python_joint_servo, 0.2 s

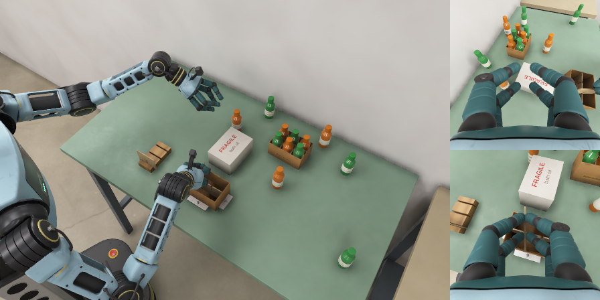R joints 19 29 -18 115 -136 75 -97, 544 -135 130, 56 45 -70, 63 -78 0, 0, tips 19 -7 130, 19 7 130, -19 8 131, -19 -8 131. L joints 59 8 -30 64 -125 64 -115, 703 14 229, 53 -63 -57, -76 -64 0, 14, tips 19 15 131, 19 -15 131, -19 -15 131, -19 15 131. Torso joints 743. Base. Camera 283 -731 1141, 30 50 -81, 84 -54 -2
right.servo_j([0.333, 0.501, -0.307, 2.013, -2.376, 1.315, -1.691])
right.gripper.move(0.000)
right.move_thumb(0.019, -0.007, 0.130)
right.move_index(0.019, 0.007, 0.130)
right.move_middle(-0.019, 0.008, 0.131)
right.move_ring(-0.019, -0.008, 0.131)
left.servo_j([1.030, 0.135, -0.517, 1.120, -2.185, 1.117, -2.014])
left.gripper.move(0.014)
left.move_thumb(0.019, 0.015, 0.131)
left.move_index(0.019, -0.015, 0.131)
left.move_middle(-0.019, -0.015, 0.131)
left.move_ring(-0.019, 0.015, 0.131)
torso.move(0.743)
base.move(0.000, 0.000, 0.000)

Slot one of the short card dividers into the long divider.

right.servo_j([0.325, 0.494, -0.313, 2.024, -2.413, 1.314, -1.655])
right.move_thumb(0.019, -0.005, 0.130)
right.move_index(0.019, 0.004, 0.129)
right.move_middle(-0.019, 0.003, 0.129)
right.move_ring(-0.019, -0.003, 0.129)
left.gripper.move(0.013)
